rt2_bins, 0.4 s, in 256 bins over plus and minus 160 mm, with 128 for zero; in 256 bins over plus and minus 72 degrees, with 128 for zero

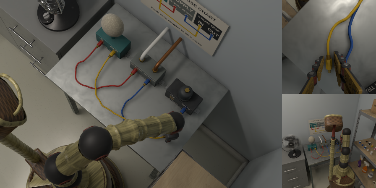R 483 -154 841, -1 0 -100, 54 84 -1, 28. Camera 88 -275 2681, 23 18 -96, 73 -69 5

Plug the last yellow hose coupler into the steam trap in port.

0 128 128 128 128 128 128 254
